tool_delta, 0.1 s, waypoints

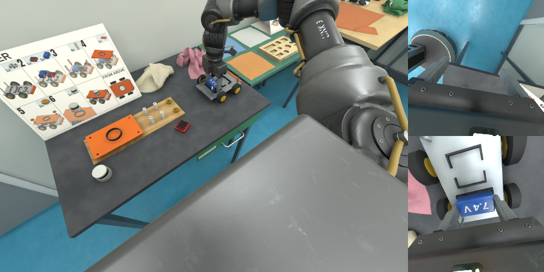R 43 492 605, 0 100 0, 60 0 -80, 69. L -558 363 21, 0 100 0, -65 0 76, 110. Base. Head -36 58. Camera 1325, 0 84 54, 100 0 0

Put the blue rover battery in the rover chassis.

R500500502500500502490 L499500500 B500500500
